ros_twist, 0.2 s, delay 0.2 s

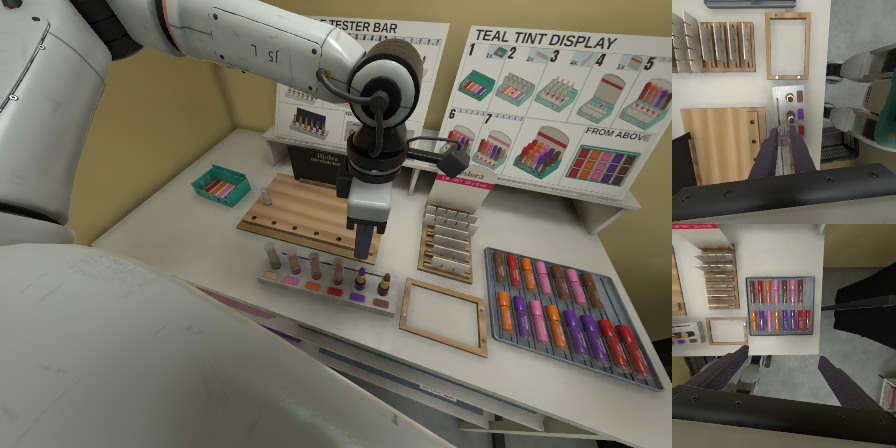R 420 -310 1131, 0 0 -100, 0 -100 0, 128. L 372 107 998, 1 0 -100, -95 -30 -1, 21. Base. Head 28 49. Camera 138 36 1336, 57 31 -76, 47 -88 0

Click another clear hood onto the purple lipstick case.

right_twist: {linear: {x: 0.000, y: 0.000, z: 0.000}, angular: {x: 0.00, y: 0.00, z: 0.00}}
right_gripper: {position: 0.128}
left_twist: {linear: {x: -0.004, y: -0.004, z: -0.025}, angular: {x: 0.01, y: 0.00, z: -0.03}}
left_gripper: {position: 0.010}
cmd_vel: {linear: {x: 0.000, y: 0.000}, angular: {z: 0.00}}
head: {pan: 0.00, tilt: 0.00}
